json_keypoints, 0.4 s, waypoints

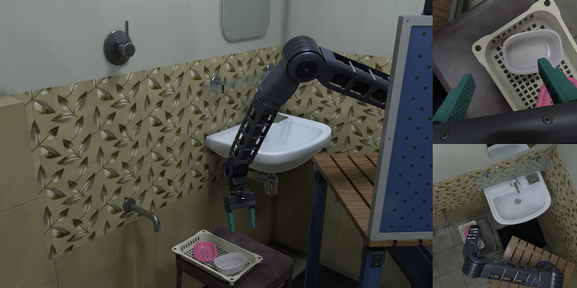R 133 569 622, -38 -10 -92, -44 89 9, 80. Camera -1311 746 1501, 93 -5 -35, -5 -100 1
{"arm": {"points": [179.0, 580.3, 732.0, 155.4, 523.9, 617.2, 111.0, 613.3, 626.1]}}

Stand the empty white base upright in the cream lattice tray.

{"arm": {"points": [178.8, 581.4, 734.7, 155.9, 525.2, 619.7, 111.4, 614.5, 628.6]}}
